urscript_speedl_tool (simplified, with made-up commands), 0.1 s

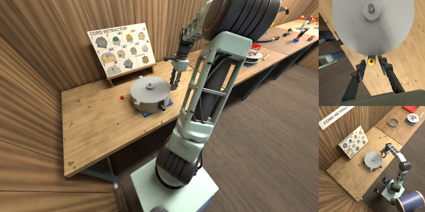R 95 458 571, -14 99 -4, -29 0 96, 46. Base. Camera 1461, 0 77 64, 100 0 0

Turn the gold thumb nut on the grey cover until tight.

speedl(in_tool([0.000, 0.000, 0.000, -0.02, -0.10, 0.00]), a=5)
rq_move(170)
set_base([0.000, 0.000, 0.00])
